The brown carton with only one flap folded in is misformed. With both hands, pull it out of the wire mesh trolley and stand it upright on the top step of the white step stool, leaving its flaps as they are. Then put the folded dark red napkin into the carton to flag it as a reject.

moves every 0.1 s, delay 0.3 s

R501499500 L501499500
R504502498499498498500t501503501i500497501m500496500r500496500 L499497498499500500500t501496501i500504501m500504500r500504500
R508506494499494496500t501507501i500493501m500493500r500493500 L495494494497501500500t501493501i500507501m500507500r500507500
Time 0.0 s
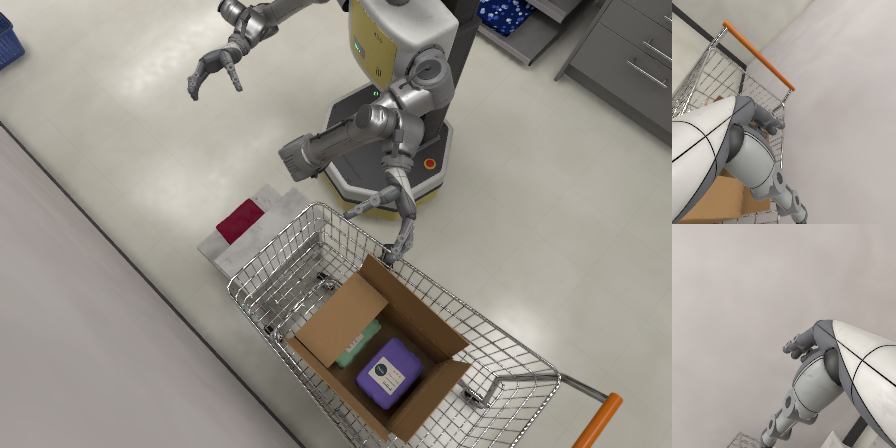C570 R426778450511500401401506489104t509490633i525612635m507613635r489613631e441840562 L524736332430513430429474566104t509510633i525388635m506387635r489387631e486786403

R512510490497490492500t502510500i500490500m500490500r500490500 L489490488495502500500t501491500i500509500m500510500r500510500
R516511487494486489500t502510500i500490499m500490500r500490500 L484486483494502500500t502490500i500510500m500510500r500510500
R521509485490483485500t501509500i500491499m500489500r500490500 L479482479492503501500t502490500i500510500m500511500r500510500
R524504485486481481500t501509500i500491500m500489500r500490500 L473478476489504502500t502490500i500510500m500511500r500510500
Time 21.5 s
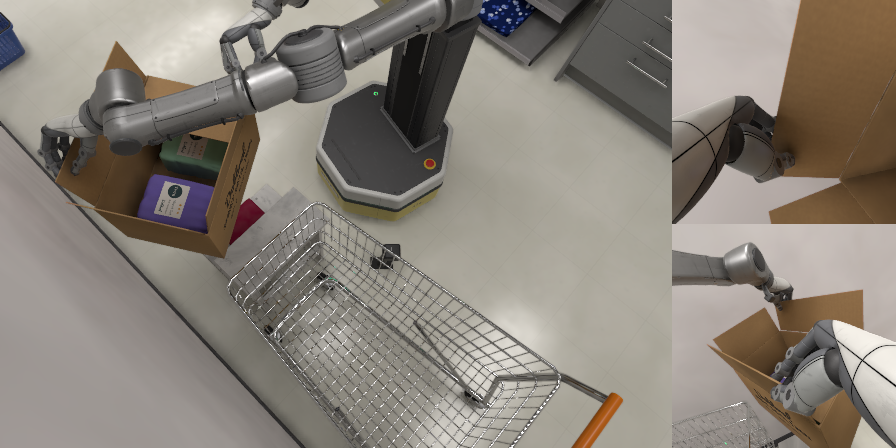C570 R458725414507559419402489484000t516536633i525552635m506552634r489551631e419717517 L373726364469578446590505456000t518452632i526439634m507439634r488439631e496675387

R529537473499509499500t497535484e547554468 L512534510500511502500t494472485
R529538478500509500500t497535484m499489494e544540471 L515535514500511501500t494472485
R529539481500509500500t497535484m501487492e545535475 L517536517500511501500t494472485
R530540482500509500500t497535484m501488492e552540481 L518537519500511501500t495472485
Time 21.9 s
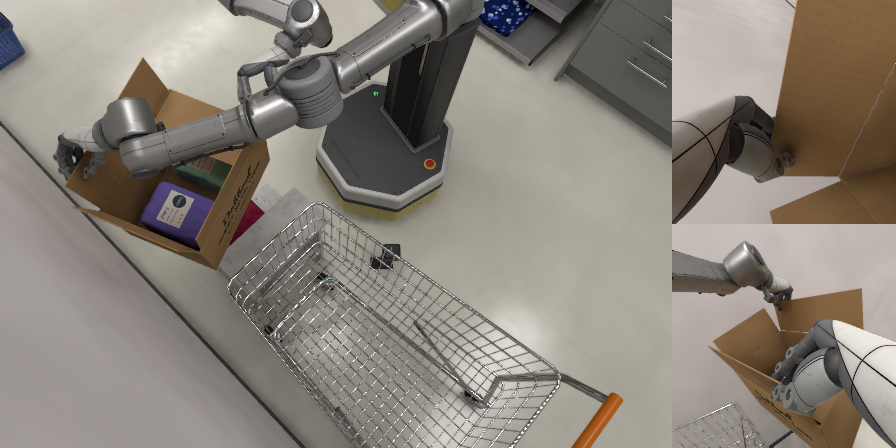C570 R465742402493559420401489500000t516537633i525553635m504551634r489551631e436738502 L373743367460578452581506441000t518452632i525439634m507439634r488439631e498690383

R531541483500509499500t497535484m500489493e547528480 L520538520500511501500t495472485
R531540485500508499500t497535484m499490494e533506475 L521537520501510501500t495472485
R528536488500507499500t497535484m499490494e524495475 L520533520501509500500t495472485
R524531490500506500500t497535484m498491495e526500480 L518529519500508500500t495472485
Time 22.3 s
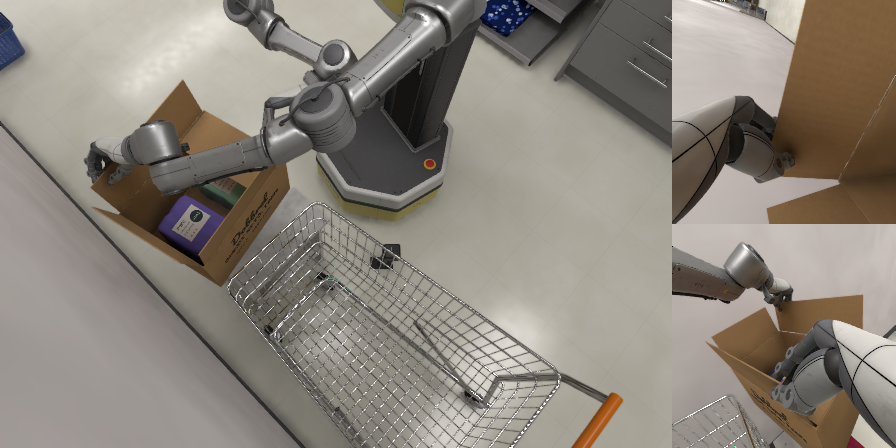C570 R475760394480559422402489516000t516536634i525552635m506551634r489551631e456753492 L380760373453578459571506429000t518452632i525439634m507439634r488439631e504702378

R521525493500504499500t497535484e527506487 L516522517500507501500t495472485
R518520495500503499500t497535484m499489494e524507491 L514518515500505501500t495472485
R515514497500502499500t496535484m501488492e520507495 L511512512501504500500t495472485
R511509498500501499500t496535484e516508498 L508507510501503500500t495472485
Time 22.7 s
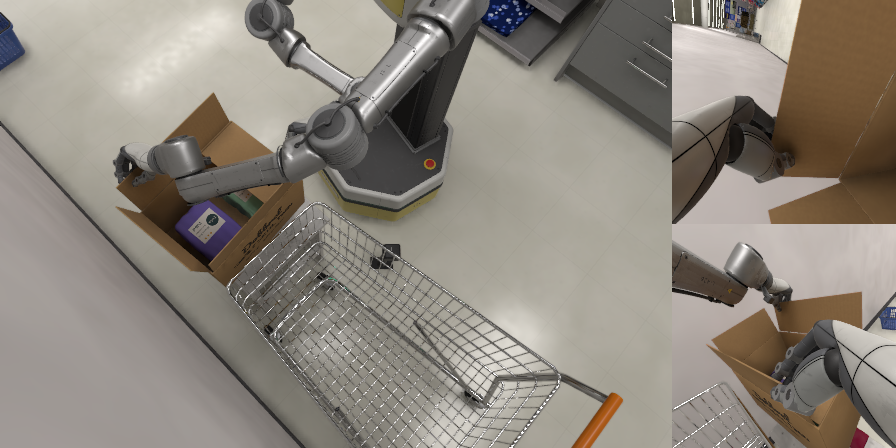C570 R484775389471559425405488527000t516536633i525552635m504550633r489551631e468753484 L387775380448578465562506422000t518452632i525439634m507439634r488439631e510713376

R507503500t496535484m499490494e509505499 L505501507t495472485
Rt496535484e502502500 Lt495472485
Rt496535484m498491494 Lt495472485r501507497
Rt496535484m497492495 Lt495472485
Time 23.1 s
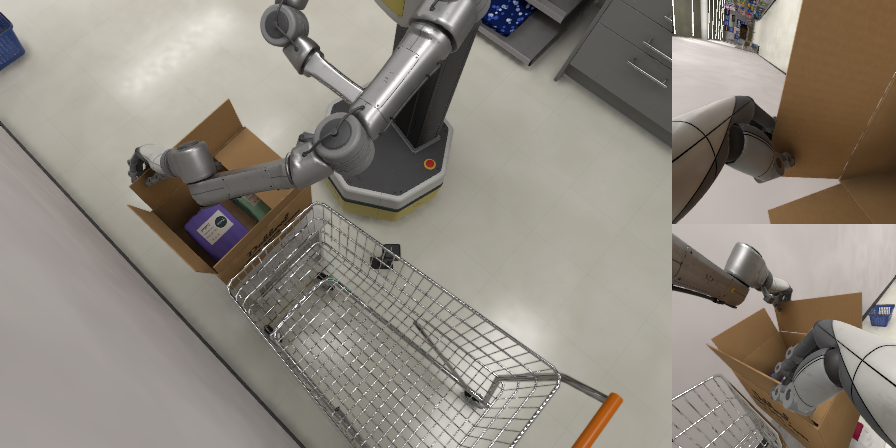C570 R487780387468559426406489532000t516536634i525552635m507551634r489551631e475756483 L390780383447578467559506419000t518452632i525439634m507439634r488439631e512718375

Rt496535484i495480489m497492495 Lt495472485
R504500501t496535484m498490495e498502499 L502498503t495472485e498506502
R504508502t496535484i495479489m500488493e498509499 L502505503t495472486r500506497e498514502
R504516502t496535484m500488493e499517499 L501514503t495472486e498522503
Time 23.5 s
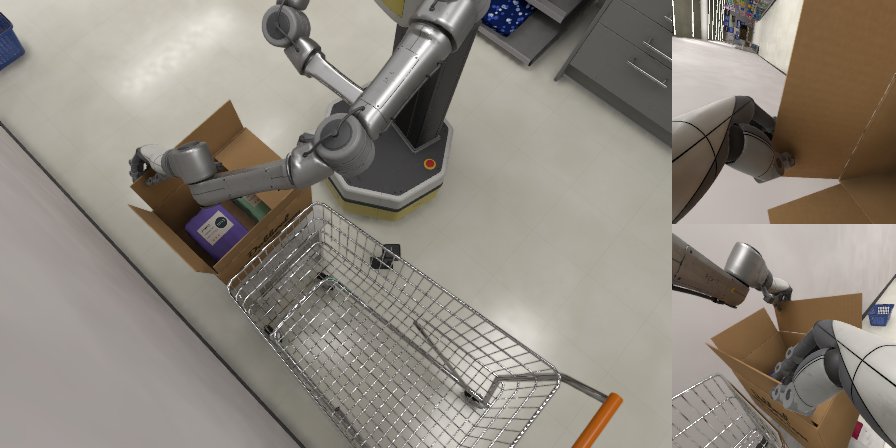C570 R487780387468559426406489532000t516537633i524552635m505551633r489551631e475757483 L390781383447578467559506419000t518452632i525439634m507439634r489439631e512718375

R503522501t496535484m499489493e500521500 L501520503t495472486e498527504
R503521501t496535484e500521500 L501520504t495472485r500506498e498527504
R503518502t496535484m499490494e499519500 L501515504t495472485e498524503
R504514502t496535484m498491495e498518499 L501511504t495472485e498520502
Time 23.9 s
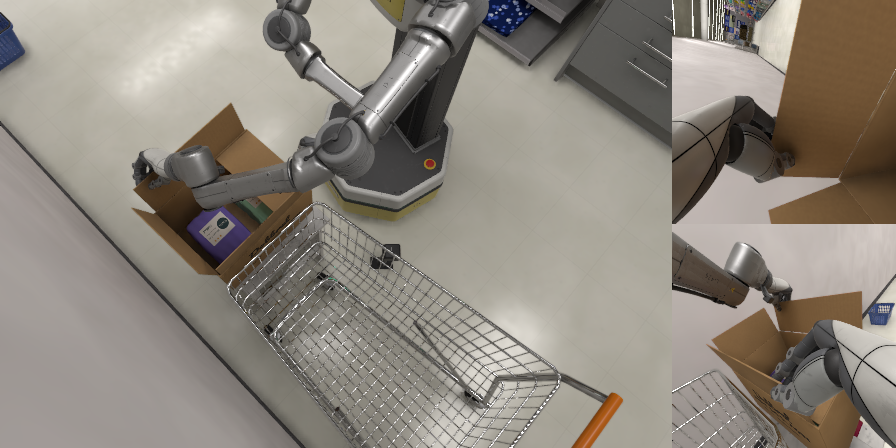C570 R487789387468559426406489531000t516536634i524552635m507551634r489551631e475763483 L390790382447578467559506419000t518452632i525439634m507439634r489439631e512725376

R504514502t496535484m498490495e498518499 L501512504t495472485e498521502
R503515502t496535484m499490494e499519499 L501513504t495472486e498522502
R503516501t496535484m497491495e499519499 L501513504t495472486e498522502
R503515501t496535484i495480489e498518499 L501512504t495472486e498521502
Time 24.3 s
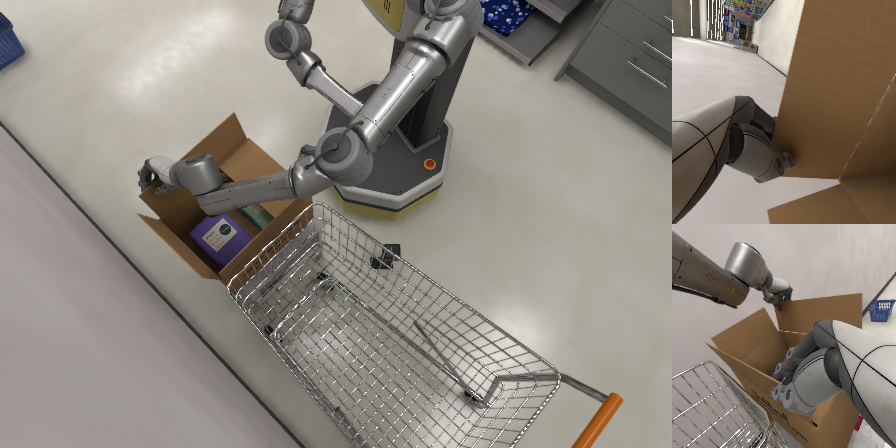C570 R488796387468559426406489532000t516536634i524552635m508552634r489551631e475771484 L390797382447578467559506419000t518452632i525439634m507439634r489439631e512734376

R503510501t496535484m498490494e497516498 L501508504t495472486e498518501
R503503502t496535484m499489493e497511498 L501501503t495472485e498511500
Rt496535484m498490494e498504498 Lt495472485r500507497
Rt496535484 Lt495472485
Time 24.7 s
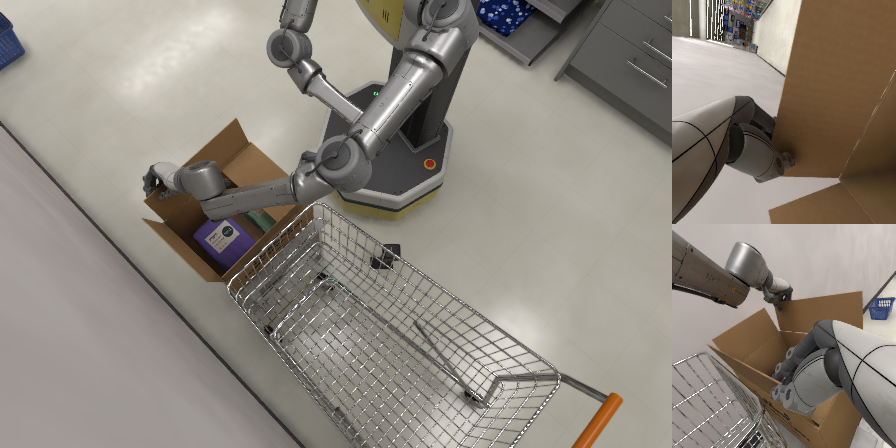C570 R487804387468559426406489531000t516536634i525552635m507551634r489551631e475779483 L390804383447578467559506419000t518452633i525439634m507439634r489439631e512742376

Rt496535484 Lt495472486
Rt496535484m497491495 Lt495472486
R504497501t496535484 Lt495472486
R505500501t496535483m498490494 L503497503t495472486
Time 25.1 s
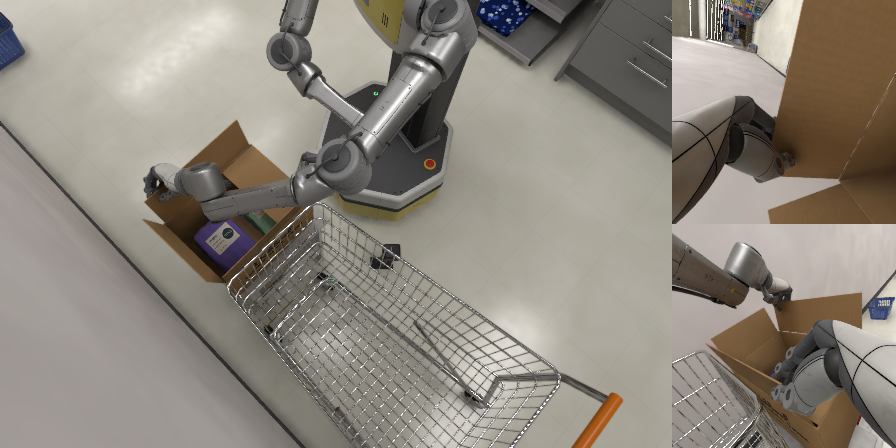C570 R487804388468559426406489532000t516536634i525552635m508551634r489551631e475781483 L390804383447578467559506419000t518452632i525439634m507439634r489439631e512742375

R507503501t496535484m500489493 L505500503t495472485
R508505501t496535483m500488492 L506503503t495472486
R508505501t496535484 L506503503t495472486
R507505501t495535484m500488493 L506503503t495472486
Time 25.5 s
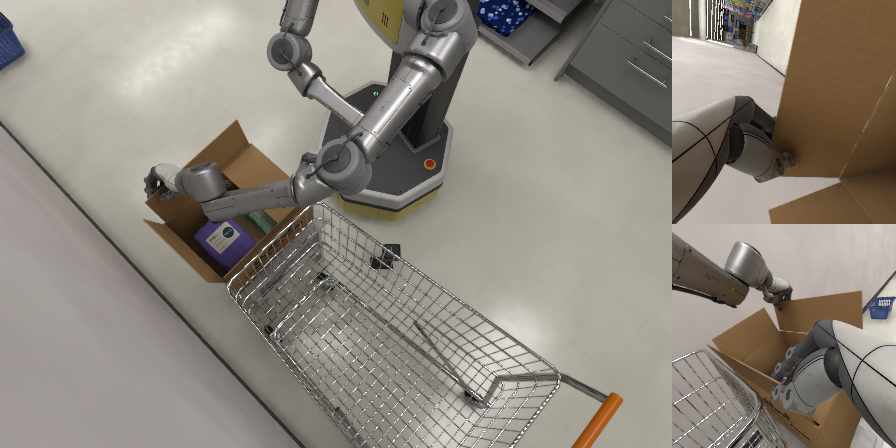C570 R488806387468559426406489531000t516536634i525552635m504550633r489551631e476781483 L390806383447578467559506419000t518452632i525439634m507439634r489439631e513743375

R507504502t495535484m499490494 L505502503t495472486
R505503502t495535484e500500500 L502501504t495472485
R502503503t495535484e498500500 L500500505t495472485
R501502503t495535484e498501500 L499500506t495472485
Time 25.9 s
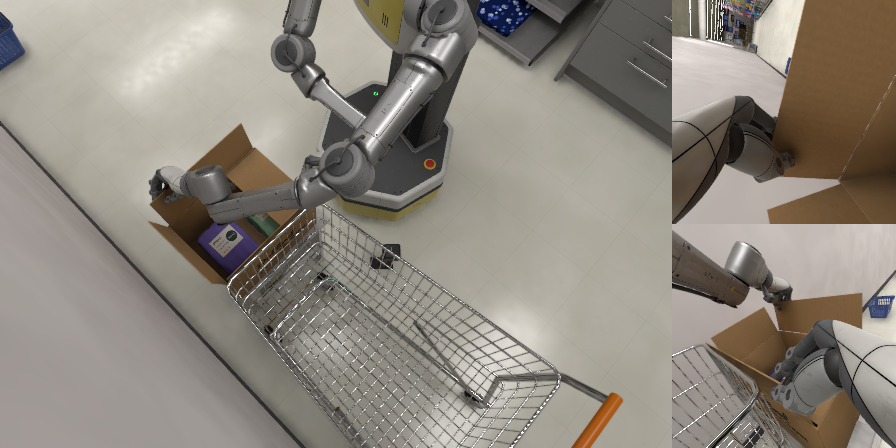C570 R490809387468559426406489532000t516536634i525552635m506551633r489551631e478783484 L392809382447578467559506419000t518452633i525439634m507439634r489439631e514745375

R501503503t495535484e497501501 L499500506t495472486
R500504503t495535484e497501501 L499499505t495472486r500506498
R500504503t495535484e497501502 L499498505t496472486i497517492
Rt495535484e498502502 Lt496472486
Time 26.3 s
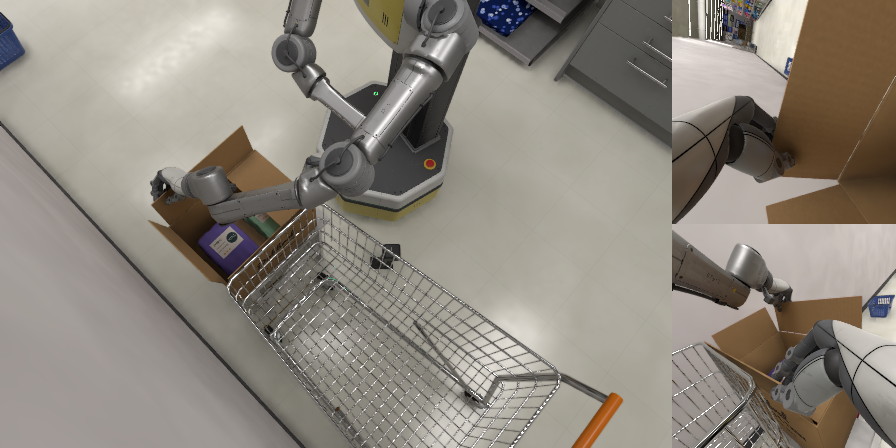C570 R490810388468559426406489532000t516536634i525552635m507551633r489551631e478783484 L392811383447578467559506419000t518452633i525439634m507439634r489439631e514747376

R500504502t495535484 Lt496472485r500507497
Rt495535484 Lt496472485
Rt495535484 Lt496472485
R500506501500499499500t498528489i495484492m499492495 L500500502t497477489i497514493m499510494r500505498
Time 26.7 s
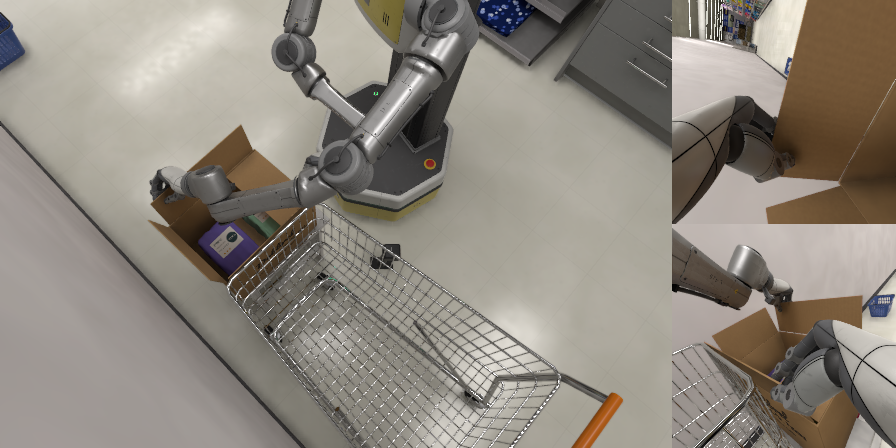C570 R490810388468559425406489532000t516536634i525552635m507551633r489551631e477783484 L391811384447578467559506419000t518453633i525439634m507439634r489439631e513747377

R500504501t498511497i498494498m499497499 Lt498491497i499505498m500504498r500502499
R500502501t500499500i499500500m499500500 L501500502t500501500i501500500m501500500r500501500
R500499501501498500500i499500500m499500500r500501500 L500497502i501499500m500499500r500499500
R500496502i500501500m500501500r500502500 L500492503t500501500
R501489502t500500499i500501499m500502500r500502500 L499483503i499499500m500499500
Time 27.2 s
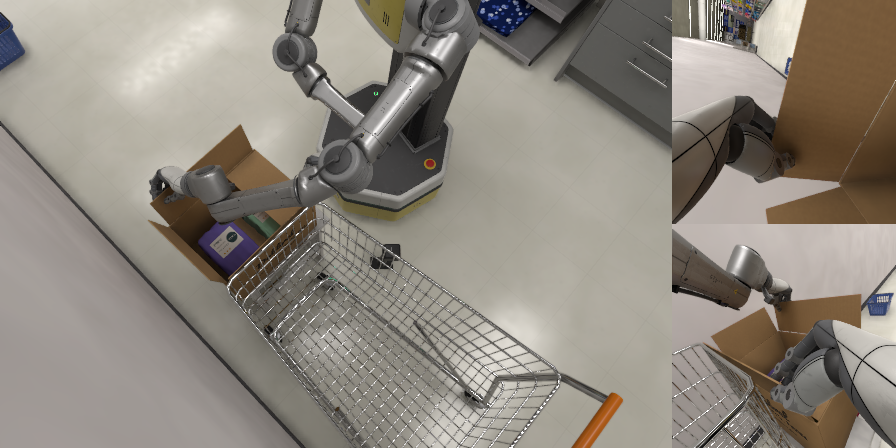C570 R490810388468558425406490532001t516535634i525553635m507552633r489551631e478783484 L391811384446578467559506419000t518454633i525438634m507438635r489438632e513748377

R502481502t500499499i500503499m500503500r500503500 L499475504t500501500i500498500m500498500r500498500
R501476501t499496500i501510500m500509501r500508500e494491494 L498468505t499508500i500493500m500494500r500494500
R499476500t499493500i500515500m500514501r500508500e492490493 L497465506t498511501i500492501m500494500
R495478496502497500500t499495501i500511501r500512500e488488494 L497464505i499494501m500497500
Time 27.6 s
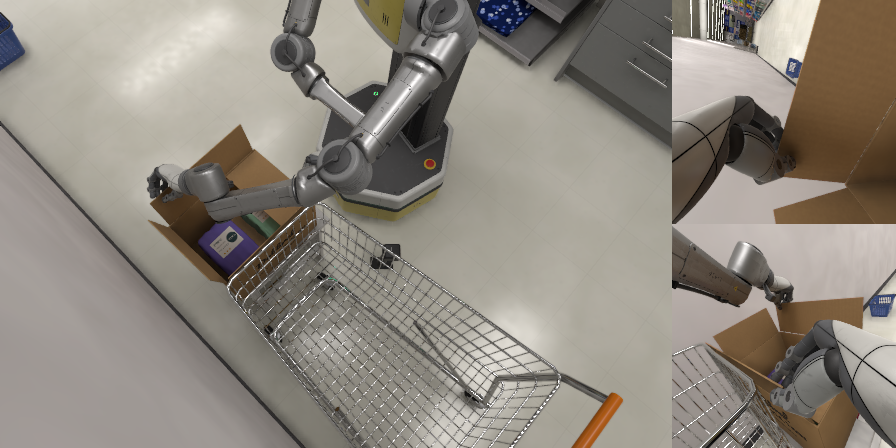C570 R490806388469559425405490531005t516533633i525554634m507554633r489554631e477782484 L390806385446578467559507419003t518456633i525436634m507437635r489437632e512743376

R489482494506493501500t500499501m500507501r500510500e481485497 L497465505i499498501m500499501
R474485495511487502500t500503500e461476503 L502468497t500502500i500501500
R460488497515481502500t501504500e445471512 L507472489500500499500i500502500
R449491496517479501500t501504500e440468519 L515470479i500502500
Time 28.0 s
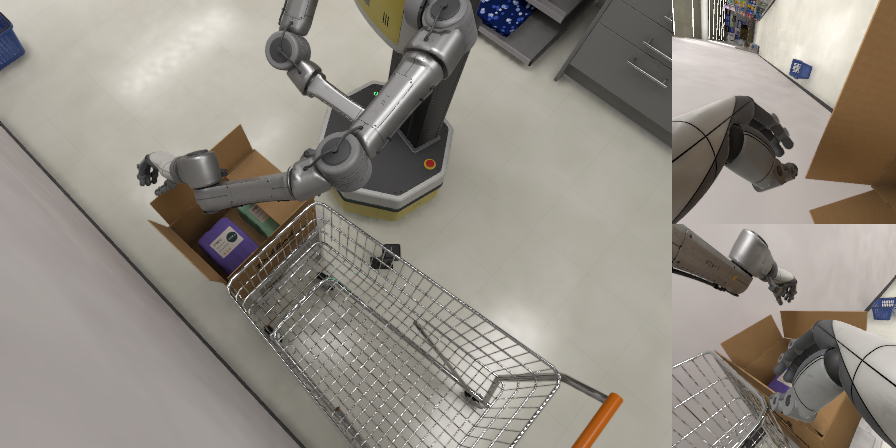C570 R488798386472562426404488526025t515527634i525568635m507567634r489567631e472777482 L389791386446578467559507419020t516466634i525429635m507431635r489431632e511731373

R445493494516479500500e445468522 L521464472500500499500
R444492495513480498500m499500500e449467526 L526460469500499498500
R443489498511481497500t500501500e452467530 L528459469
R443486503508481497500e456468534 L529460471
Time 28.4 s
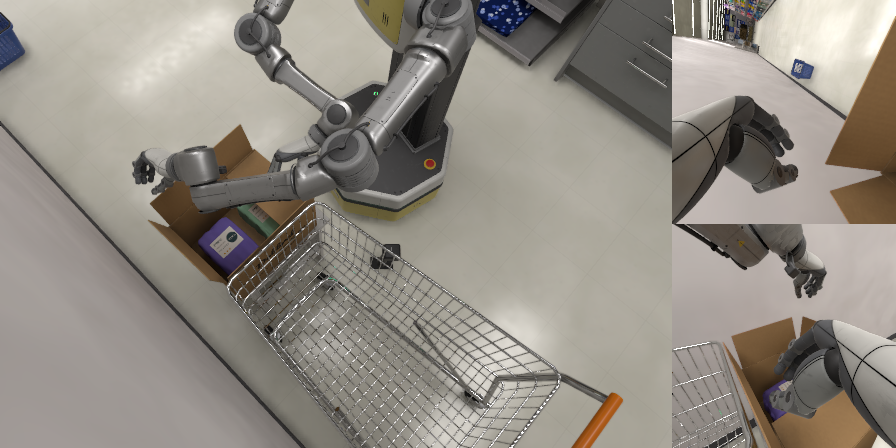C570 R470795384490577437401483495021t515532634i525568635m507568635r489569631e449765488 L394779378447578467559506420020t516467634i525431635m507431636r489431632e518722367

R444485507504482496500e460471537 L531462472500500498500
R444483510500483496500e465474541 L534461473
R445485514498483497500e470479543 L535462474500500498500
R445487518495484499500e475484544 L537463475
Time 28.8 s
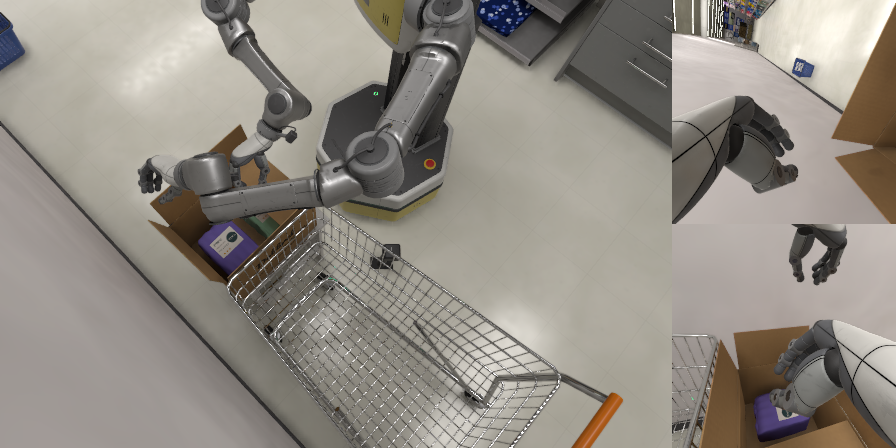C570 R447791384509584447406490467020t516532634i525568635m506568635r489569631e431751501 L406763365449579467560505420020t516467634i525431635m507431636r489431632e530712361

R446492522493486500500t500499500i500502500m500502500r500501500e481492543 L538464477
R448496526492488501500t499495500i500505500m500505500r500505500e486497543 L539465478500501499500
R450500529492489503500t499492500i500508500m500508500r500508500e490501542 L540466478500501498500
R452505533492489506500t498490500i500510500m500510500r500510500e493504540 L541466479500500498500
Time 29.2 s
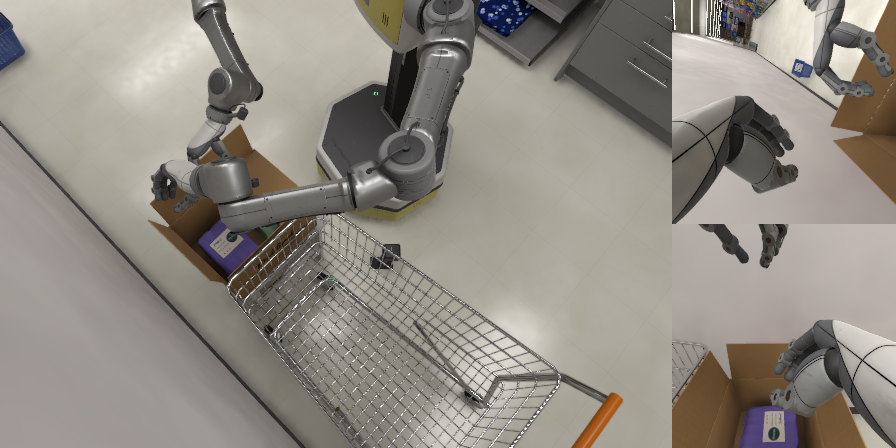C570 R425786390523581447416489447020t516532634i525569635m506569635r489570631e419744519 L421748355450580467560504420020t516467634i525431635m507431636r489431632e545703356

R454509535492489508500t498489500i500511500m500511500r500511500e496506537 L541465480
R459516538494487511500t498489500i500511500m500511500r500511500e499510534 L542466481499499499500
R464521538495485513500t498489500i500511500m500511500r500511500e501512528 L543467483
R472529537496483515500t498489499i500511500m500510500r500510500e503514521 L544467484
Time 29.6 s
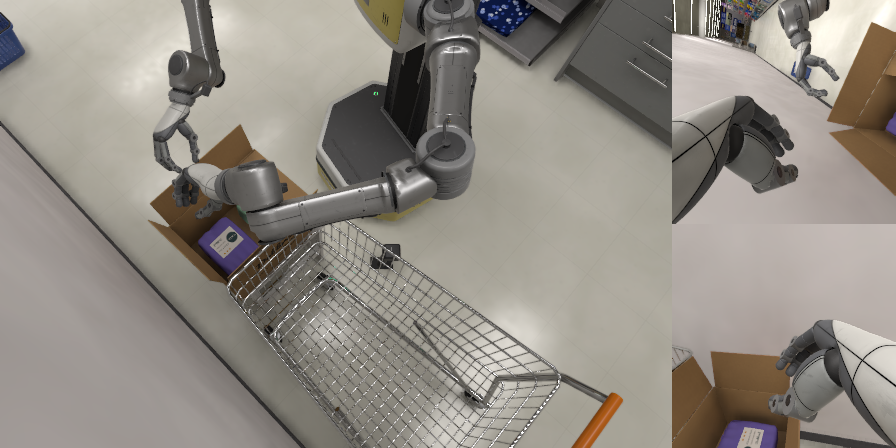C570 R405787402526577442427477436043t514521634i525581635m506581635r489581631e416744536 L438734346451581467560503420020t516467634i525431635m507431636r489431632e560696354

R480537535498482516500t498489499i500510500m500510500r500510500 L544466486500500499500
R490544531500481516500i500507500m500508500r500507500 L545467487
R498546528502480516500 L545468489499499499500
R505547524504478515500 L541471491499499499500
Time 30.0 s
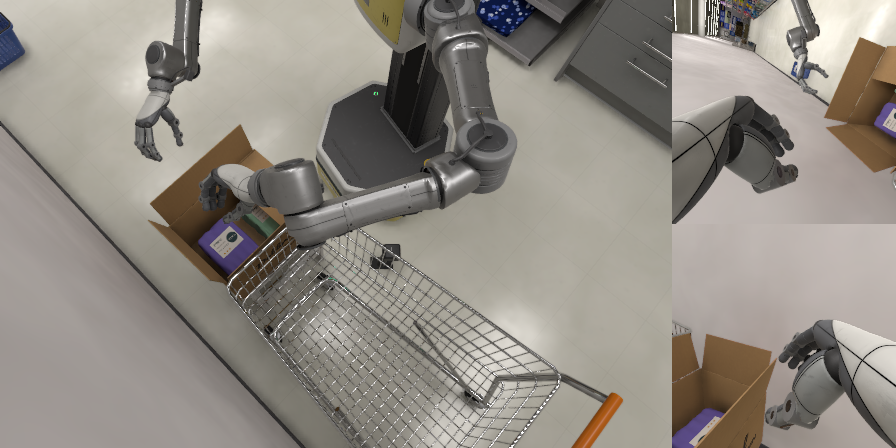C570 R392799417523580444451460423071t512507634i525595636m506594635r489595631e416749546 L456720339452581466560502420020t516467634i525431635m507431636r489431632e575691356

R509547522505478514500 L535475494
R511546519506478514500 L526481496
R513545518507478513500 L518485498
R513537515507480511500 L510490499
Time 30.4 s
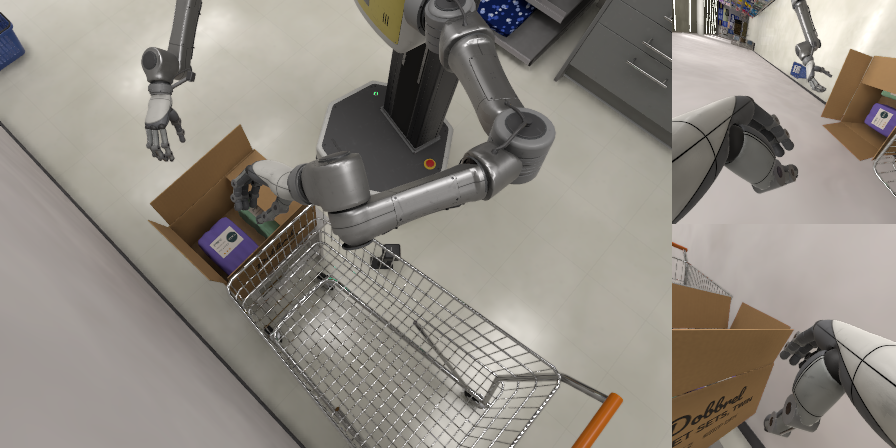C570 R393819427520587454486456411079t511503633i525598636m506599635r489599631e418754545 L473709335453581464561501421020t516467634i525431635m507431636r489431632e588687358

R511528513506483509500
R508519510505487506500
R505513507504491504500
R503506504502495503500
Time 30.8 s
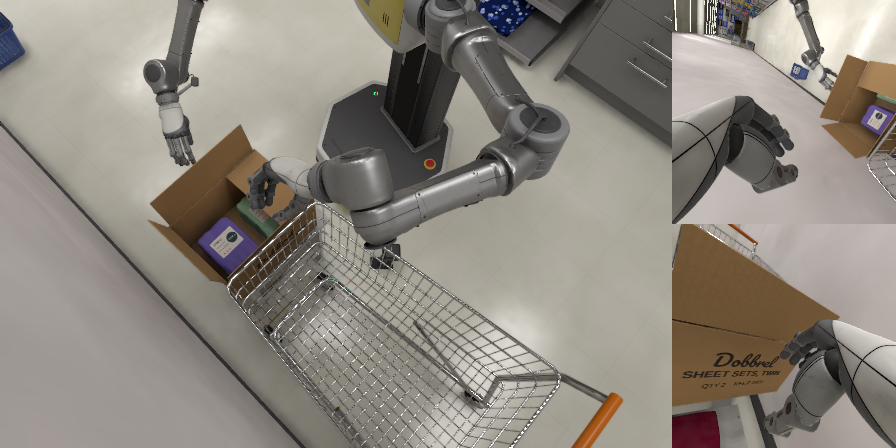C570 R398836434516593467520465409079t511503633i525598636m506599635r489599631e420757538 L478705334453581465561501421020t516467634i525431635m507431636r489431632e591686359

hold
hold
R501499501
hold
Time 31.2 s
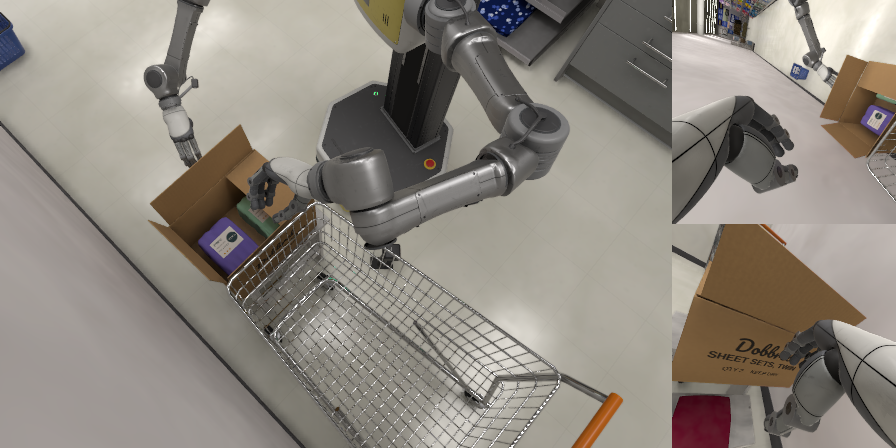C570 R399840436514595472529469410079t511503633i525598636m506599635r489599631e421757536 L478705334453581465561501421020t516467634i525431635m507431636r489431632e591686359

hold
L501499501
R501499500
L501499501
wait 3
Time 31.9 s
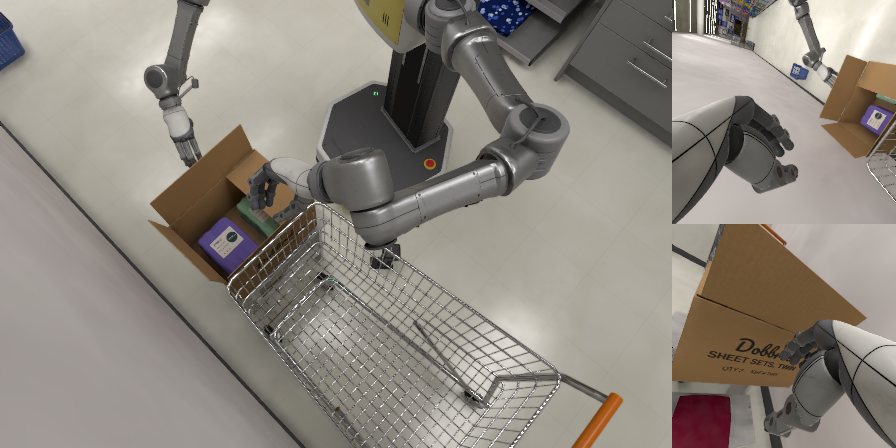C570 R399840436515595472529469410079t511503633i525598636m506599635r489599631e421757535 L478705334453581465561501421020t516467634i525431635m507431636r489431632e591686359

R501500502
R501502502 L501501502499500500500
R501506501e501508496 L501505502e497505500
R500509501e501512496 L500510502e496511499
R500513501e501516496 L500513501e495516499
R500516501e501519497 L500516501e496518499
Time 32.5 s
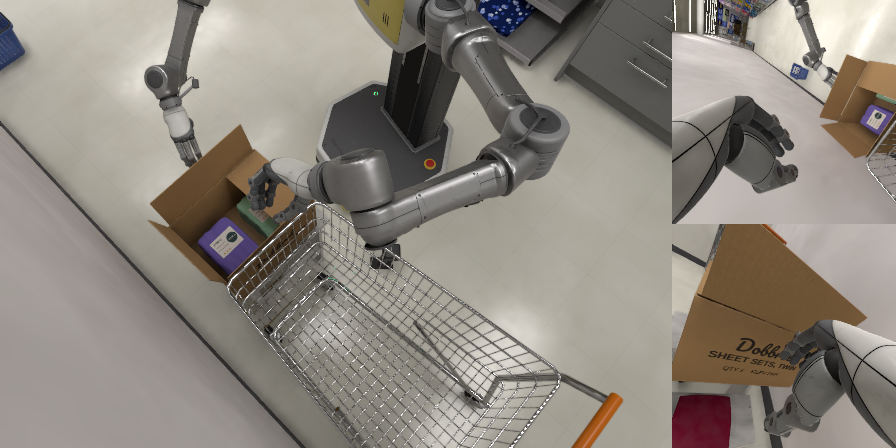C570 R399841436515595472529469410079t511503633i525598636m506599635r489599631e421759535 L478706334453581464561500421020t516467634i525431635m507431636r489431632e591687359

R501520501e501523496 L501519502e496521499
R501522501e502525496 L501522502e497523499
R501525501e503527494 L501525502e498523499
R501525501e503526495 L500524501e497523499
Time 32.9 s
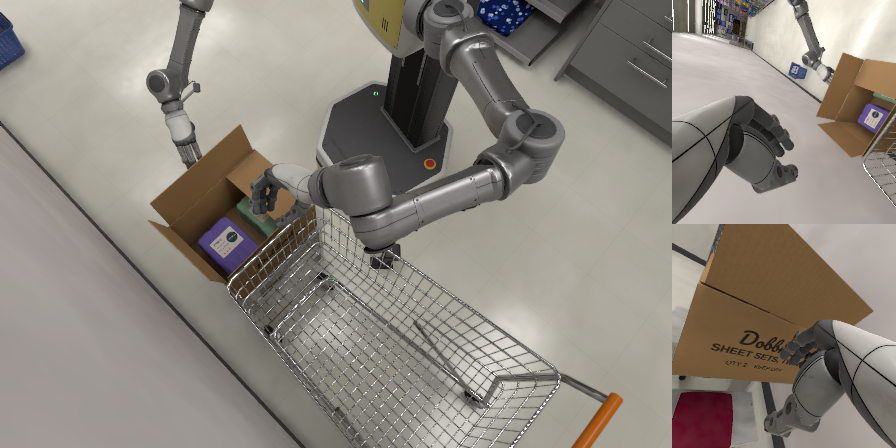C570 R399847436515595472529469410079t511503633i525598636m506599635r489599631e421766535 L478712333453581464561500421020t516467634i525431635m507431636r489431632e591694359

R501522501e502525496 L500522501e496523499
R501520501e501523497 L500520502e496522499
R501520501e501523496 L501520502e497522499
R500520501e501523496 L501519502e497522499
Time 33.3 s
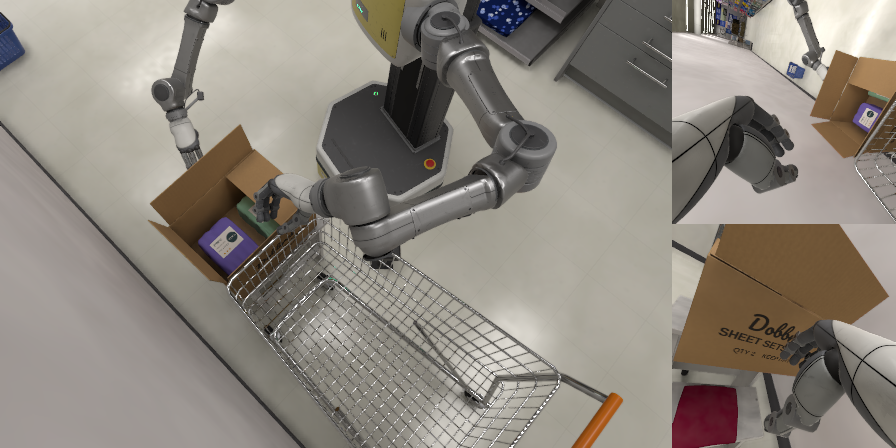C570 R399858436515595472529469409079t511503633i525598636m506599635r489599631e421776534 L478723333453581464561500421020t516467634i525431635m507431636r489431632e591704359

R500520501e502523496 L501521501e496522499
R501518501e501521497 L500518501e496521499
R501517501e501520497 L500517502e496519499
R500517501e501520497 L500517502e496519499
